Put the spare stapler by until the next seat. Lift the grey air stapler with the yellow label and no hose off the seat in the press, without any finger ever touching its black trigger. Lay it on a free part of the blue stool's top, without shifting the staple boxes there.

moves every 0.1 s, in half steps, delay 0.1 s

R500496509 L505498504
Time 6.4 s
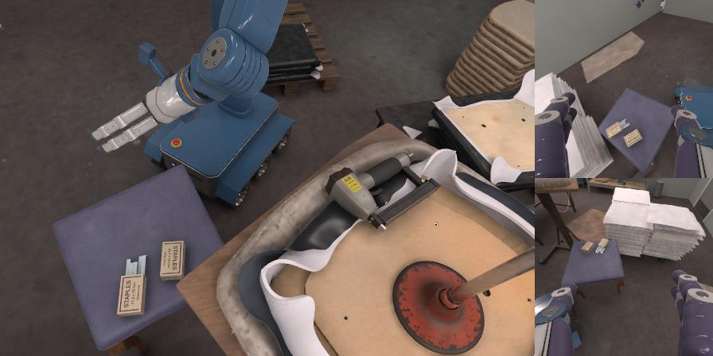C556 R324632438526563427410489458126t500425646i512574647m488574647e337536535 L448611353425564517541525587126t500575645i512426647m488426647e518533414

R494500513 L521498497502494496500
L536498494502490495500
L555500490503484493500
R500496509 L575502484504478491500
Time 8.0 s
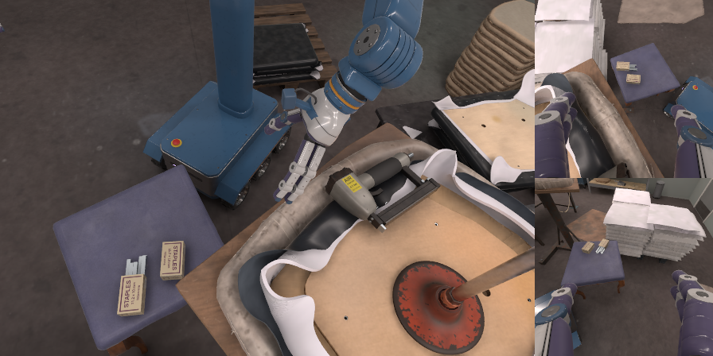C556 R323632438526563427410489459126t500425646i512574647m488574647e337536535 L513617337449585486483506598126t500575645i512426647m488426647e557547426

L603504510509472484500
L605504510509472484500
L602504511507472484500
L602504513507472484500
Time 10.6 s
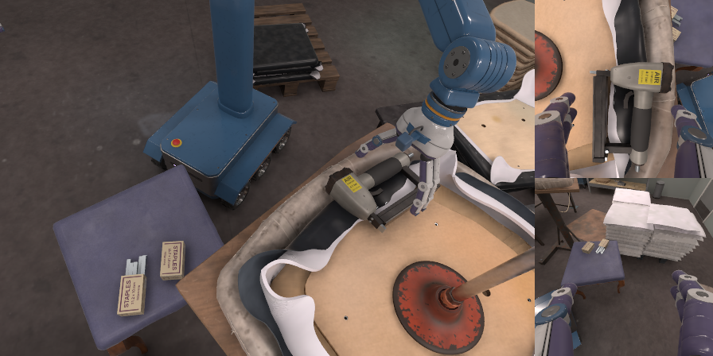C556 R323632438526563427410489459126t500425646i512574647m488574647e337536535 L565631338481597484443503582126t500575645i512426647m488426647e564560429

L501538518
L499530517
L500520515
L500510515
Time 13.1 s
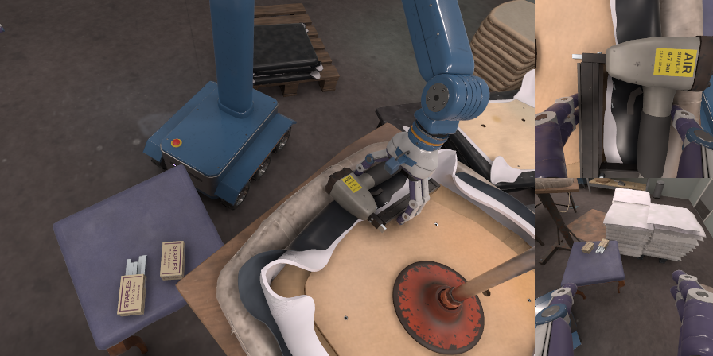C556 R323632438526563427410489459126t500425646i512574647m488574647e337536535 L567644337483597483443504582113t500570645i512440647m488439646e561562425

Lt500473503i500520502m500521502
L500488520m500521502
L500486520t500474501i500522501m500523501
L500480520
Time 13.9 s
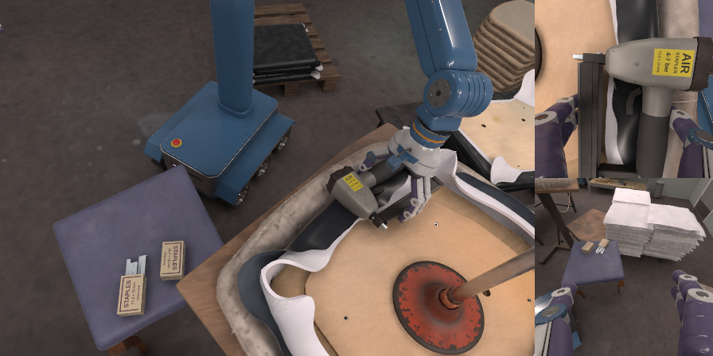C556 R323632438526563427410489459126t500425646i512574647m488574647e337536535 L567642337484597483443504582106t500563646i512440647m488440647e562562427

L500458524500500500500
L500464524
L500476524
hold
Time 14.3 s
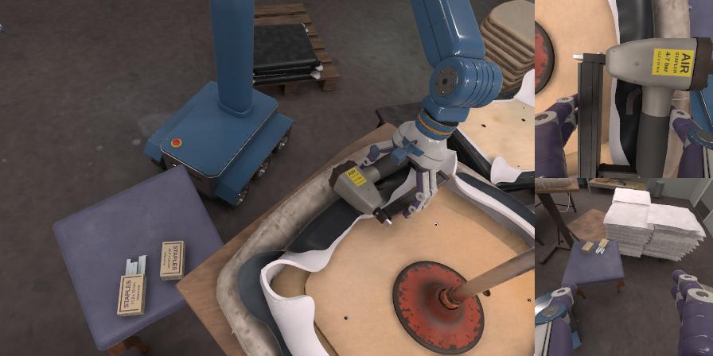C556 R323632438526563427410489459126t500425646i512574647m488574647e337536535 L567637337484597483443505582106t500563646i512440647m488440647e563561428

hold
hold
hold
L493474521
L484464517
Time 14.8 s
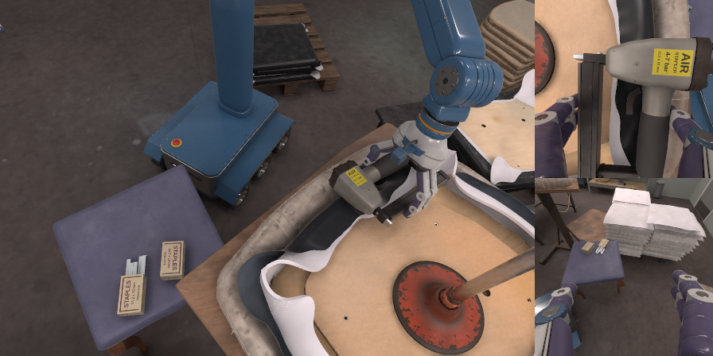C556 R323632438526563427410489459126t500425646i512574647m488574647e337536535 L567637337484597483443505582106t500563646i512440647m488440647e563561428

L469460515501500503500
L455458512
L440460512
L425464514
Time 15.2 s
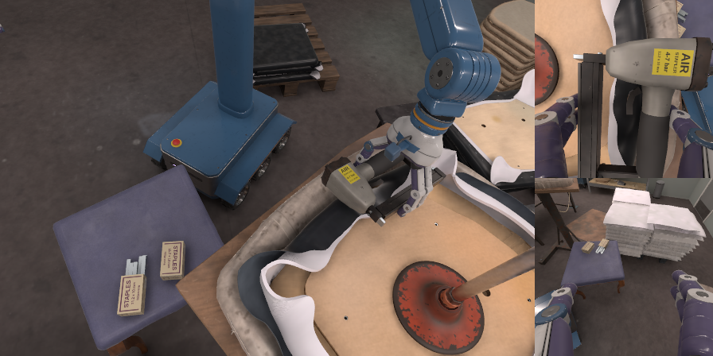C556 R323632438526563427410489459126t500425646i512574647m488574647e337536535 L560631335483597484443504582106t500563646i512440647m488440647e561557427

L412470519502498501500
L404474522
L401478525
L402484528503500503500
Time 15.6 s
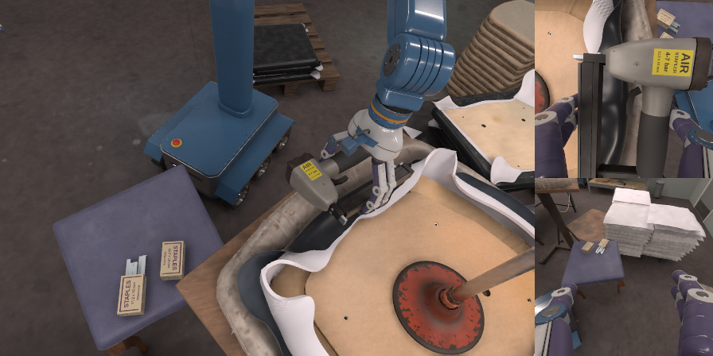C556 R323632438526563427410489459126t500425646i512574647m488574647e337536535 L541627334484597484443505582106t500563646i512440647m488440647e557550426

L402488532
L401492534
L404494533
L406496534503500503500
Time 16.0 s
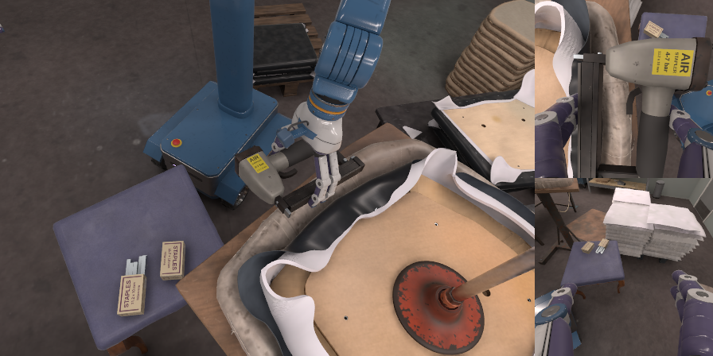C556 R323632438526563427410489459126t500425646i512574647m488574647e337536535 L517626336484597484443504582106t500563646i512440647m488440647e550541423

L405498536
L404502538
L404506538
L407508537
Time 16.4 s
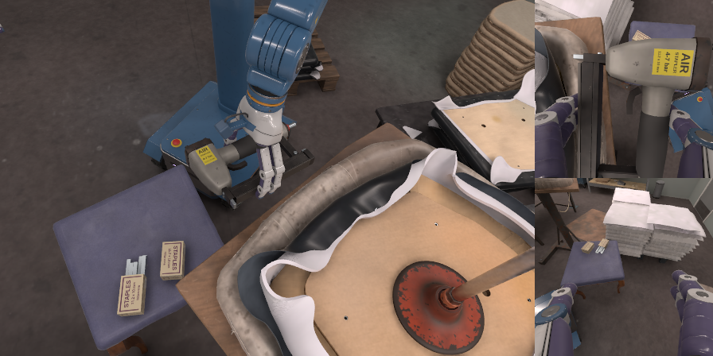C556 R323632438526563427410489459126t500425646i512574647m488574647e337536535 L494628341484598485443503582106t500563646i512440647m488440647e536532420

L406510538503500503500
L406514538
L406518538
L405520540
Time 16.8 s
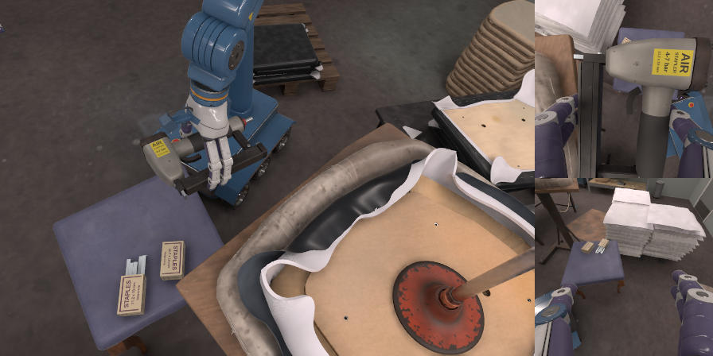C556 R323633438526563427410489459126t500425646i512574647m488574647e337536535 L473633347483598486443502582106t500563646i512440647m488440647e516526417

L408524539500500504500
L410528538
L414534540
L416536539502500505500
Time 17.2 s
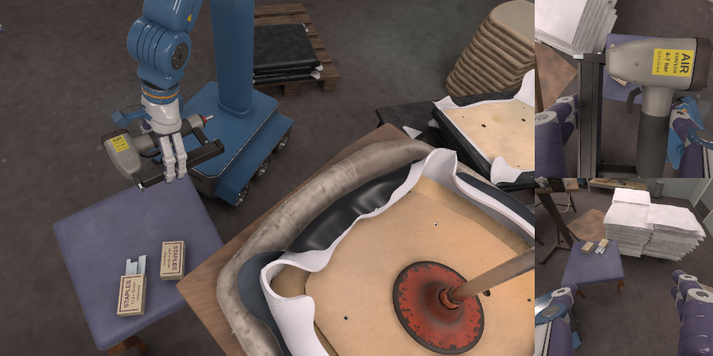C556 R323633438526563427410489459126t500425646i512574647m488574647e337536535 L451640355483598487443501582106t500563646i512440647m488440647e493525418

L418544540
L421548539
L425556539
L431562537503502503500
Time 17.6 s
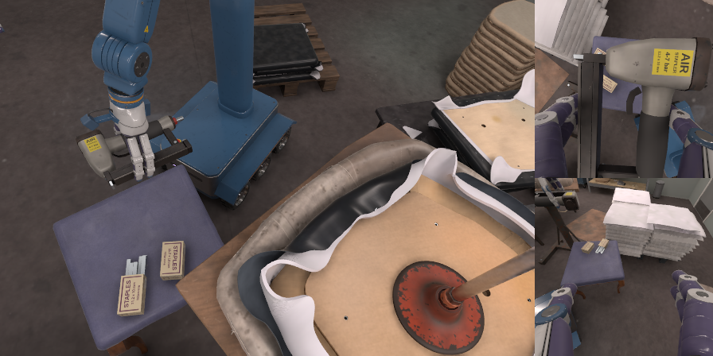C556 R323633438526563427410489459126t500425646i512574647m488574647e337536535 L433652363483598487443500582106t500563646i512440647m488440647e473532420

L438568535
L445574534
L458572529502500505500
L466570526
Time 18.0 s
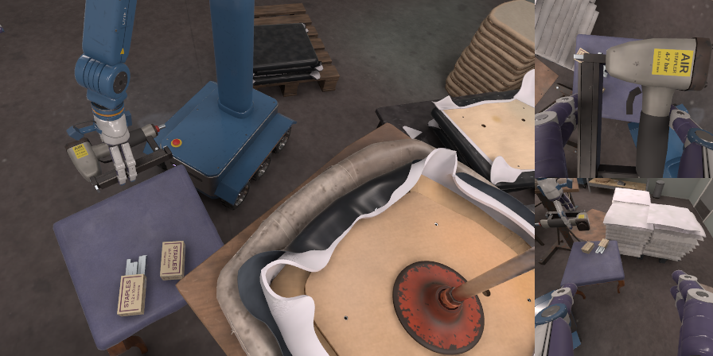C556 R323633438526563427410489459126t500425646i512574647m488574647e337536535 L419668370483598488443500582106t500563646i512440647m488440647e458545422

L478558519
L486548516
L492534512500502504500
L496520509
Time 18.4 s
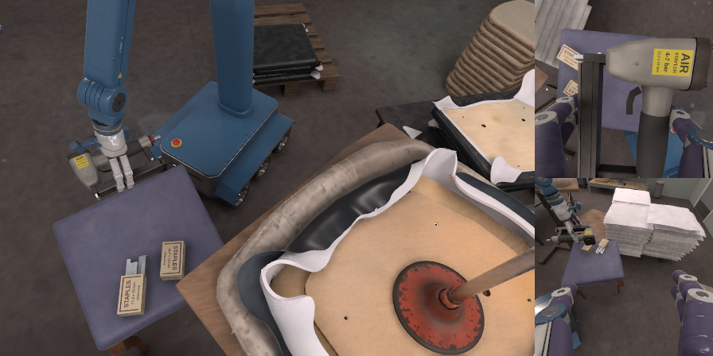C556 R323633438526563427410489459126t500425646i512574647m488574647e337536535 L413684374482598489443498582106t500563646i512440647m488440647e453559421

L499506506
hold
hold
hold
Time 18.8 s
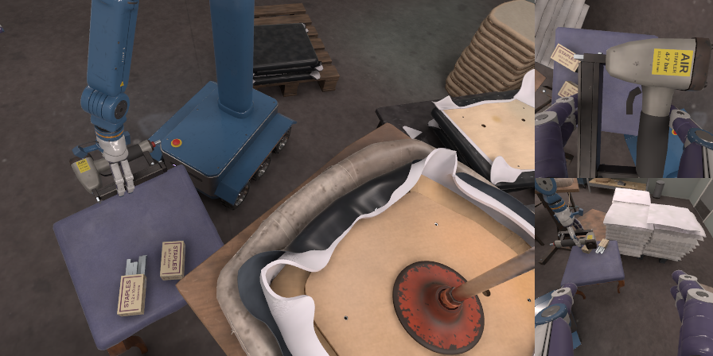C556 R323633438526563427410489459126t500425646i512574647m488574647e337536535 L412688374481598489443498582106t500563646i512440647m488440647e453562421

hold
hold
L504488506
hold
L502490505
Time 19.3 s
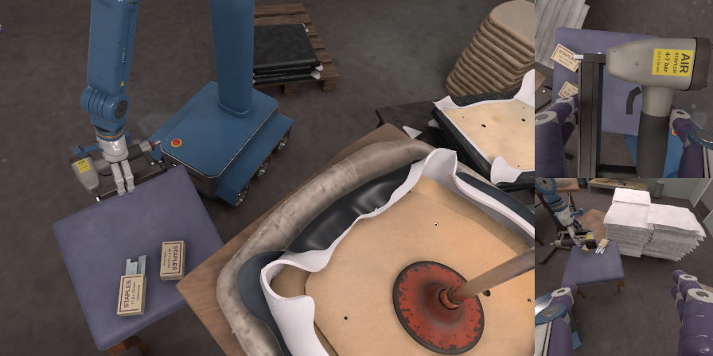C556 R323633438526563427410489459126t500425646i512574647m488574647e337536535 L412688374481598489443498582106t500563646i512440647m488440647e453562421

hold
hold
hold
R500500511 L503496508
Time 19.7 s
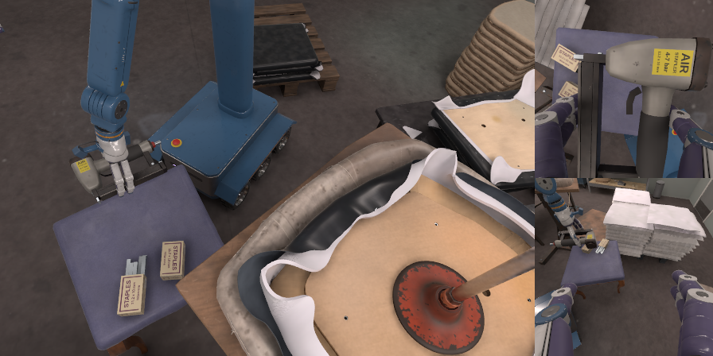C556 R323633438526563427410489459126t500425646i512574647m488574647e337536535 L412688374481598489443498582106t500563646i512440647m488440647e453562421

R500510511e503520449 L503506508e503550493
R500522511e505534450 L501516507e503560493
R500532511e504542451 L502524505e503568493
R500538511e504546447 L502532505e503576493
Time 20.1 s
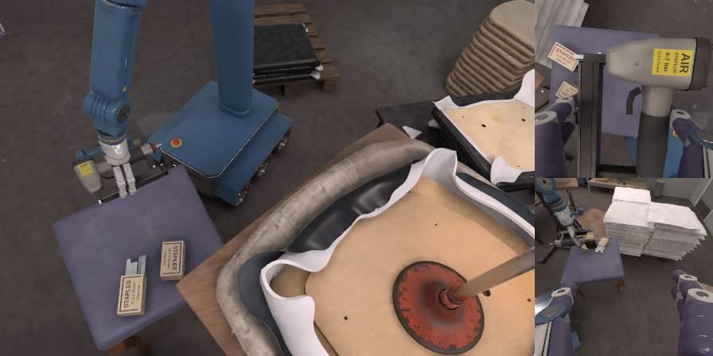C556 R323637438526563427410489459126t500425646i512574647m488574647e337540535 L412692374481598489443498582106t500563646i512440647m488440647e453566421

R500546511e502550442 L504542506e504586491
R500540509e503546444 L502534505e503578493
R500538509e504548447 L502532505501500503500e503576493
R502532510e504546451 L501526507e502570495
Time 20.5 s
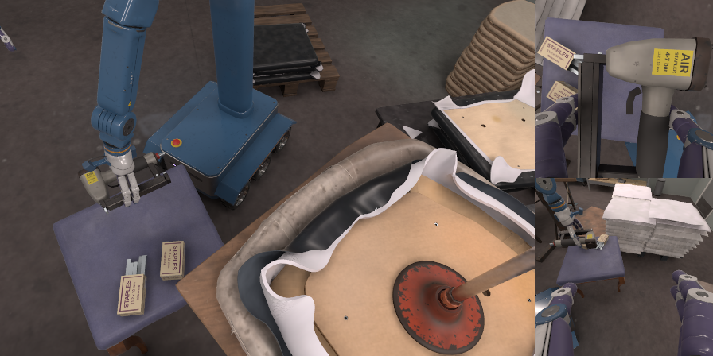C556 R323647438526563427410489459126t500425646i512574647m488574647e337549533 L412702373481598489443498582106t500563646i512440647m488440647e453576420

R501534512e504546451 L503530508e502572495
R500532511e504546451 L502528505e502570495
R499536508e505546450 L504530506e502572495
R500534509e504546451 L502528505e502572495
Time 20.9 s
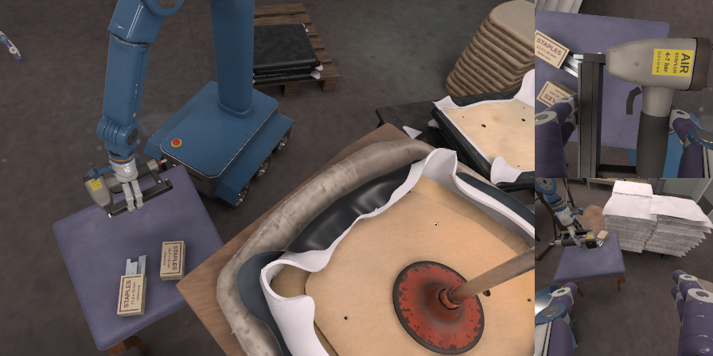C556 R323657438526563427410489459126t500425646i512574647m488574647e337559533 L412712374481598489443498582106t500563646i512440647m488440647e453586420

R500532509e504546453 L502528505e502570495
R500534509e504548453 L502530505e502572495
R500538509e504550451 L502532505e502574495
R500538509e504550453 L502532505e502574495
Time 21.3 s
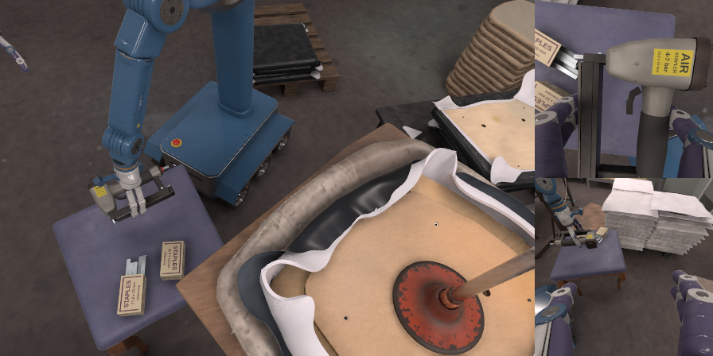C556 R323664438526563427410489459126t500425646i512574647m488574647e337566533 L412720374481598489443498582106t500563646i512440647m488440647e453593420

R500538509e504550453 L502534505e502574495
R500540509e504550453 L502534505e502574495
R500538509e504550453 L504532506e502572495
R500538509e504550453 L504532506e502572495
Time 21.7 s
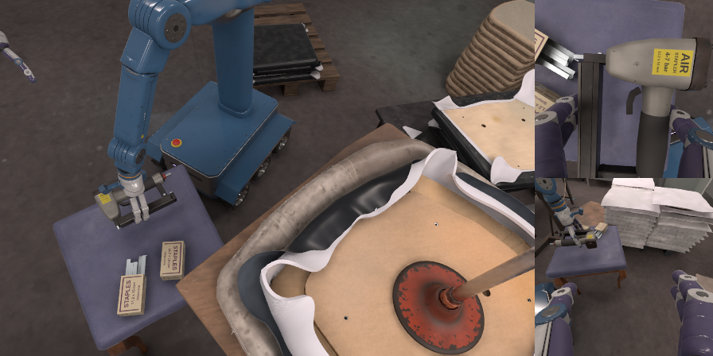C556 R323674438526563427410489459126t500425646i512574647m488574647e337575533 L412729374481598489443498582106t500563646i512440647m488440647e453603420

R500534509e505548456 L502530505e502570495
R500534509e505548456 L502528505e502570495
R500530509e506544459 L502524505e502564496
R500520509e507538461 L502514505e502556496
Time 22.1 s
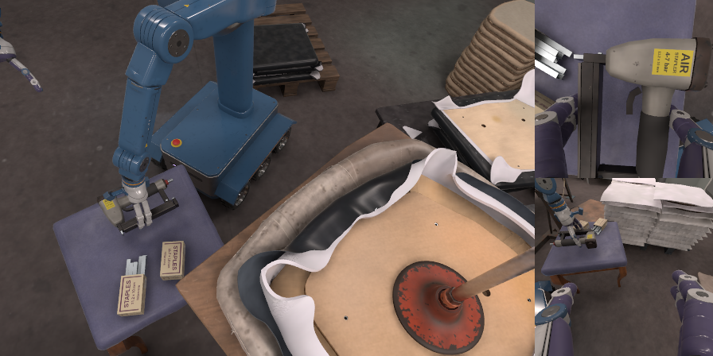C556 R323683438526563427410489459126t500425646i512574647m488574647e337584533 L412738374481598489443498582106t500563646i512440647m488440647e453612420

R501508507e505524460 L502502505
L502494505
R500496509
hold
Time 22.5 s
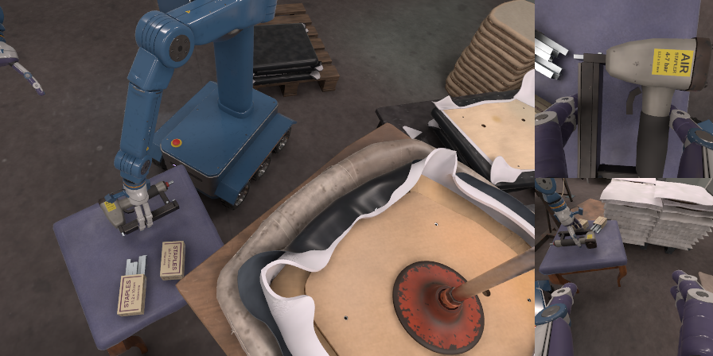C556 R323685438526563427410489459126t500425646i512574647m488574647e337589534 L412740374481598489443498582106t500563646i512440647m488440647e453615420

Li500521501
hold
L502498505
L502510505
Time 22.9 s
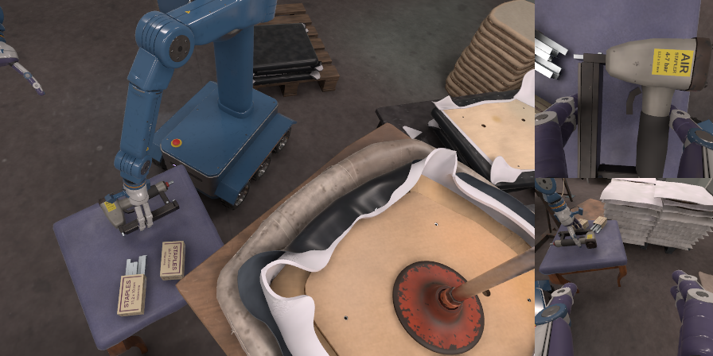C556 R323685438526563427410489459126t500425646i512574647m488574647e337589534 L412740374481598489443498582106t500563646i512440647m488440647e453615420

L502520505
L502524505
L504522506
L504516506
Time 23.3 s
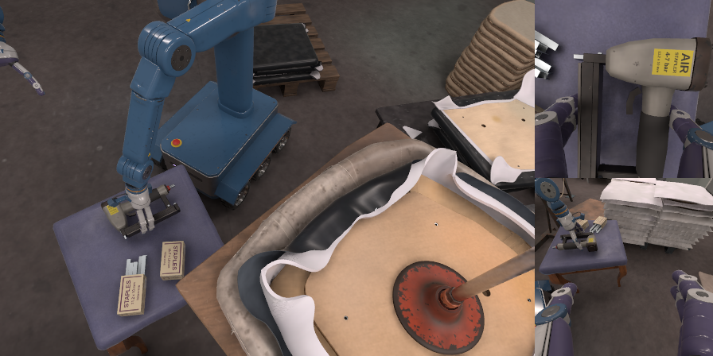C556 R323685438526563427410489459126t500425646i512574647m488574647e337589534 L412747374481598490443498582106t500563646i512440647m488440647e453621420

L502512505
L502506505
L503502503
L504498506
